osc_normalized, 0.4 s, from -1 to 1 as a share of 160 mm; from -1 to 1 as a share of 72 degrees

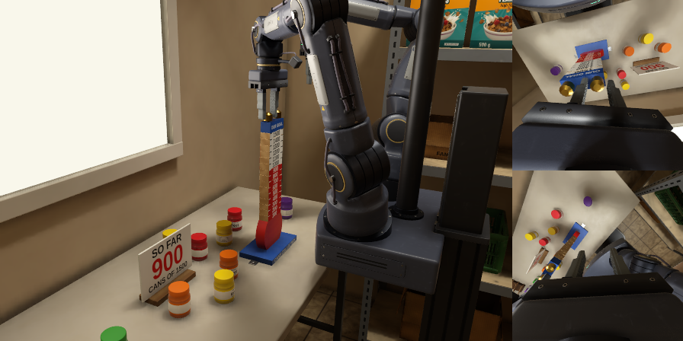R 302 -199 511, 0 0 -100, -72 -70 0, 46. L 361 31 432, 0 0 -100, 28 96 0, 36. Base. Camera -143 1066 626, 44 -85 -30, -89 -47 1

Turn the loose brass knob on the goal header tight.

[0.000, 0.000, 0.000, 0.000, 0.000, 0.000, 0.16, 0.003, -0.002, -0.001, 0.001, 0.001, 0.242, 0.34, 0.000, 0.000, 0.000]
